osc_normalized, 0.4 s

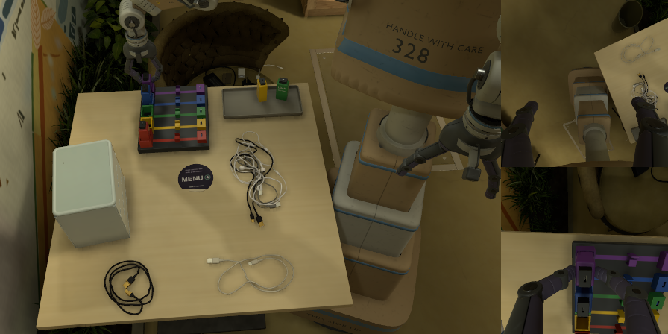R -37 -766 91, 0 -1 -100, -37 93 -1, 20, tips 0 -18 145, 0 19 146. L 345 36 457, 0 0 -100, 0 -100 0, 126, tips 0 75 146, 0 -74 147. Base. Camera 868 -156 1124, -55 -16 -82, -30 95 1

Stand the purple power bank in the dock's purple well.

[0.004, 0.003, 0.014, 0.000, 0.000, 0.000, 0.92, 0.000, 0.000, 0.000, 0.000, 0.000, 0.000, 0.000, 0.000, 0.000, 0.000, 0.000, 0.000, -1.00, 0.000, 0.000, 0.000, 0.000, 0.000, 0.000, 0.000, 0.000, 0.000]
